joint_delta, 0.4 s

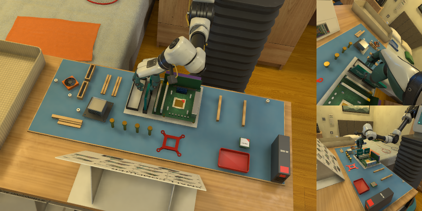R joints 36 -4 70 -41 -100 76, 545 -306 141, -1 -1 -100, 10 -99 1, 22, tips 15 28 124, 24 65 126, 6 65 125, -10 41 66, -21 40 59. Torso joints 454. Base. Camera 1259 -161 1113, -55 -7 -83, -20 98 5

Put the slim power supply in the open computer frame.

R498498510500504479505t500495500i499506500m500506500r500499500l500499501 B500500500
